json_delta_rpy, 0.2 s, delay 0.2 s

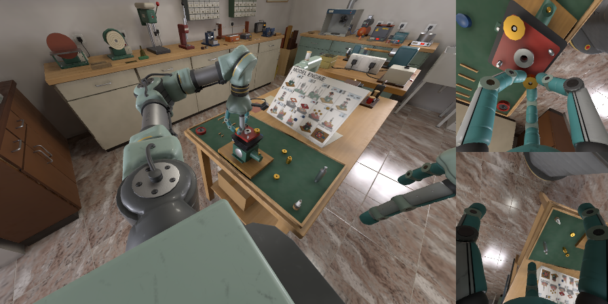R 383 -3 292, 0 0 -100, 0 100 0, 142, tips 0 -82 147, 71 41 147, -71 41 147. L 363 480 170, 0 0 -100, -30 -95 0, 18, tips 0 16 146, 18 -8 146, -14 -8 146. Base. Head 59 45. Camera 67 72 539, 37 61 -70, 85 -52 0

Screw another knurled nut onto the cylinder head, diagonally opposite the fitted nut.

{"left": {"rotation": {"roll": 0.0, "pitch": 0.0, "yaw": -0.3}, "grip": 0.15, "thumb": {"thumb_x": 0.0, "thumb_y": 4.9, "thumb_z": 1.1}, "index": {"index_x": 5.9, "index_y": -2.5, "index_z": 1.7}, "middle": {"middle_x": -5.5, "middle_y": -2.8, "middle_z": 1.6}}}
